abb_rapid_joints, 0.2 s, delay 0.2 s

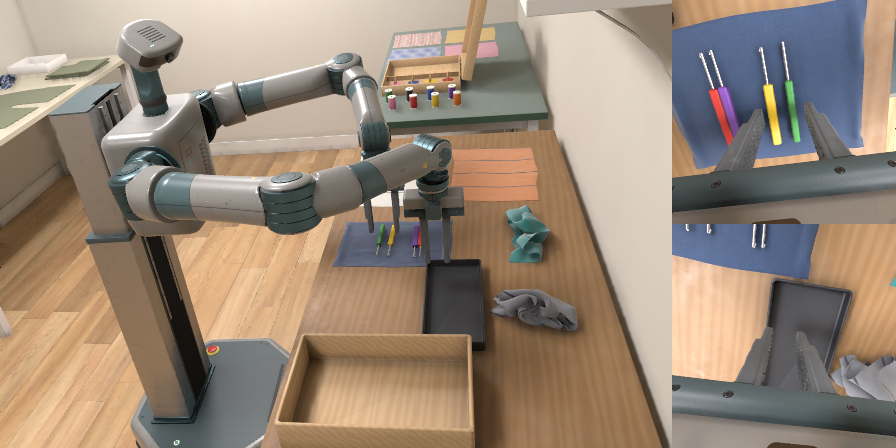R joints 98 30 -100 77 98 -85 -41, 715 -208 84, 0 0 -100, 100 -6 0, 32. L joints 97 17 -103 98 95 -78 -15, 582 11 39, 0 -1 -100, -100 9 0, 56. Torso joints 605. Base. Camera 711 -1421 895, -15 85 -50, 99 10 -13
T_ROB_R: MoveAbsJ [97.9,30.4,-100.0,77.3,97.9,-85.2,-40.8], vmax, fine, tool0;
T_ROB_R: g_MoveTo 32.1;
T_ROB_L: MoveAbsJ [97.0,16.9,-102.7,98.2,94.8,-78.0,-14.9], vmax, fine, tool0;
T_ROB_L: g_MoveTo 56.4;
Set_torso [605.3];
Set_base [0.0,0.0,0.0];

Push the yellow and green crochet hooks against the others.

T_ROB_L: MoveAbsJ [96.0,16.7,-103.1,97.6,94.1,-77.5,-15.1], vmax, fine, tool0;
Set_base [-0.1,-0.2,0.0];
